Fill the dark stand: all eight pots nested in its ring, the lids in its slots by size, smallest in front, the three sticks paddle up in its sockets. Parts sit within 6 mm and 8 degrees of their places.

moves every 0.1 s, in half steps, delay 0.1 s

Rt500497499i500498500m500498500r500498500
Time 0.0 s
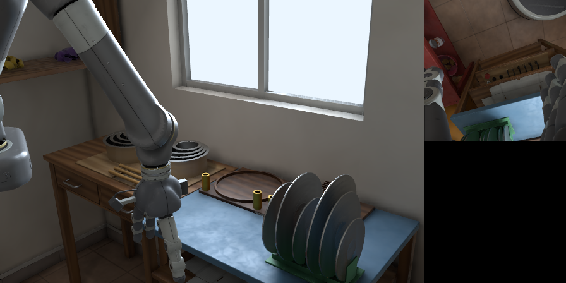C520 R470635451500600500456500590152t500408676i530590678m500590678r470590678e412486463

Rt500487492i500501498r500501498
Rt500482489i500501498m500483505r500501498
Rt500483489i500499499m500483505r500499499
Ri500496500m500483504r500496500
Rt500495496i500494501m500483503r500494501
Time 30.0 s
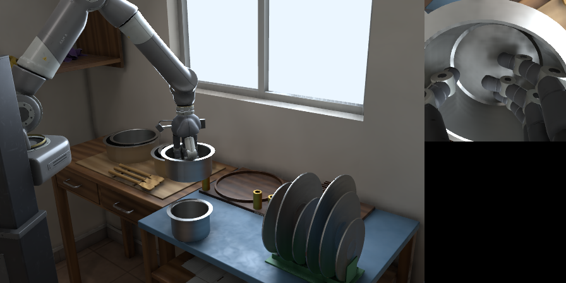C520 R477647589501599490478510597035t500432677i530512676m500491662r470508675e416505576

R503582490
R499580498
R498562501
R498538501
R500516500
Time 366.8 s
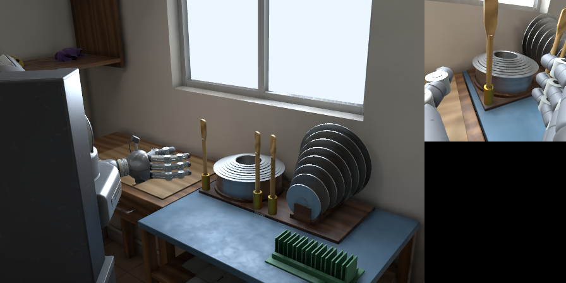C520 R462638597592500540540500408145t500414677i530583679m500583679r470583679e350553552

R476458468i500507499m500507499r500507499
R485474482t500496499
R494488494
R499496498m500501500r500501500
hold
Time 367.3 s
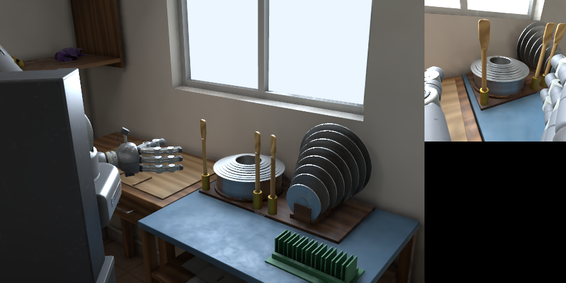C520 R459631592592500540540500408152t500408676i530590678m500590678r470590678e348546547

hold
hold
hold
hold
hold
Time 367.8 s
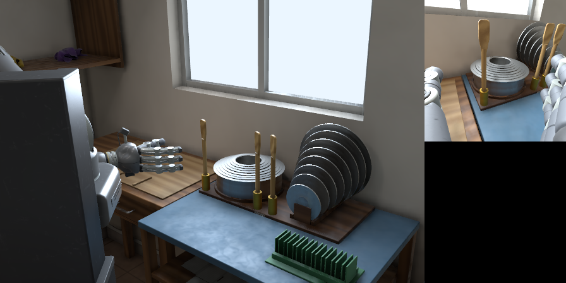C520 R459631592592500540540500408152t500407675i530590678m500591678r470590678e348546547

hold
hold
hold
hold
hold
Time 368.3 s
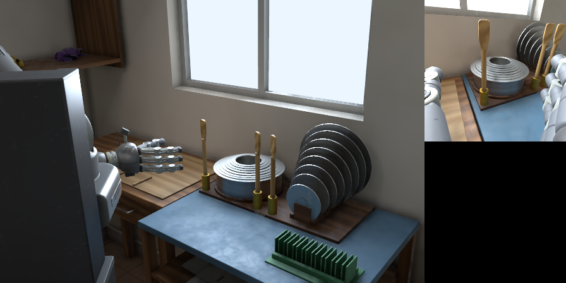C520 R459631592592500540540500408152t500407675i530590678m500591678r470590678e348546547

done
